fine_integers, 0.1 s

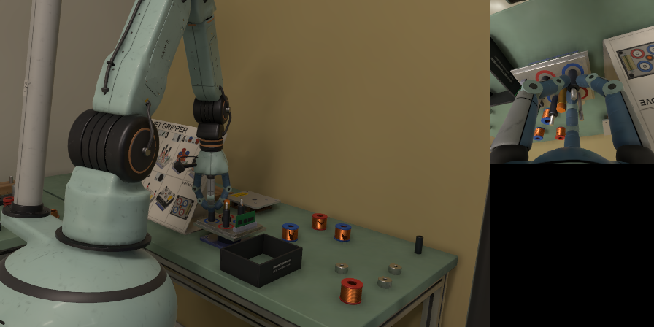R 333 129 97, 4 0 -100, 70 71 3, 12, tips 0 -12 146, 12 8 146, -14 8 146. Base. Camera -478 -728 472, 72 66 -22, 68 -73 5
33254,12905,9689,11821,28695,288,1241,0,-1178,14599,1177,843,14581,-1420,813,14633,0,0,0

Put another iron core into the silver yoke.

33247,12905,9694,11832,28694,286,1472,0,-1411,14623,1392,1002,14589,-1642,936,14643,0,16,0
